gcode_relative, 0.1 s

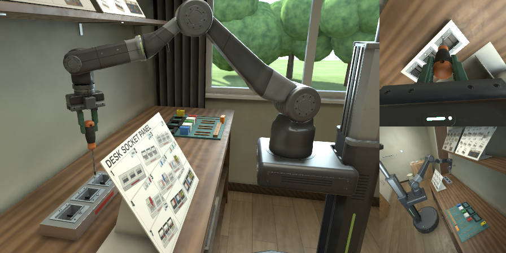R 734 171 232, 0 0 -100, -62 -78 0, 31. Base. Camera 216 979 541, 20 -93 -32, -98 -21 0

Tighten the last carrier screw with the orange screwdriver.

G91 G1 X-0.1 Y0.1 Z-2.8 A0.0 B0.0 C0.0 S21.4
